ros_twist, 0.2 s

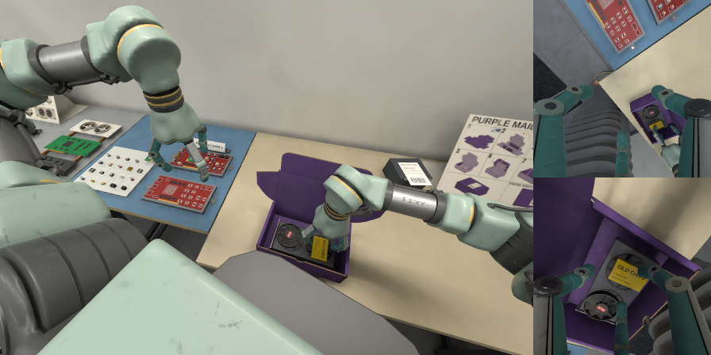R 386 27 87, 0 0 -100, -98 -20 0, 69, tips 0 -51 147, 34 14 150, -36 20 148. L 288 363 306, 0 0 -100, 98 21 0, 93, tips 0 54 146, 47 -27 147, -47 -27 146. Base. Head 31 49. Camera 93 43 641, 56 33 -76, 51 -86 0

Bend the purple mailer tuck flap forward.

right_twist: {linear: {x: -0.022, y: -0.006, z: 0.104}, angular: {x: 0.00, y: 0.00, z: 0.00}}
right_gripper: {position: 0.069}
right_thumb: {thumb_x: 0.000, thumb_y: 0.000, thumb_z: 0.000}
right_index: {index_x: 0.000, index_y: 0.000, index_z: 0.000}
right_middle: {middle_x: 0.000, middle_y: 0.005, middle_z: 0.000}
left_twist: {linear: {x: 0.000, y: 0.000, z: 0.000}, angular: {x: 0.00, y: 0.00, z: 0.00}}
left_gripper: {position: 0.092}
left_thumb: {thumb_x: 0.000, thumb_y: 0.000, thumb_z: 0.000}
left_index: {index_x: 0.000, index_y: 0.000, index_z: 0.000}
left_middle: {middle_x: 0.000, middle_y: 0.000, middle_z: 0.000}
cmd_vel: {linear: {x: 0.000, y: 0.000}, angular: {z: 0.00}}
head: {pan: 0.00, tilt: 0.00}
